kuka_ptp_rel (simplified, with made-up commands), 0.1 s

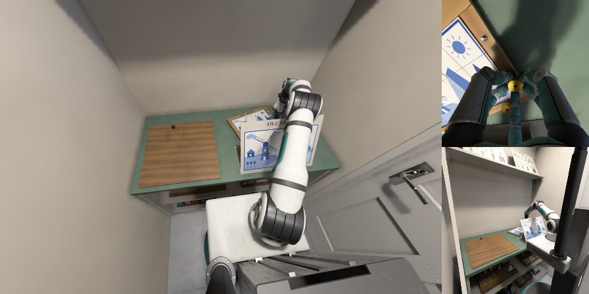R joints 26 62 55 0 63 130, 697 -309 36, 0 0 -100, -92 -40 0, 27, tips 0 -22 146, 20 -6 147, 13 18 146, -13 17 147, -20 -7 146. Torso joints 644. Base. Head -8 56. Camera 14 175 778, 55 -7 -83, -13 -99 0

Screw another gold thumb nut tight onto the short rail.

PTP_REL {A1 -0.04, A2 0.00, A3 0.06, A4 -0.05, A5 -0.06, A6 -11.12}
GRIP(35.3)
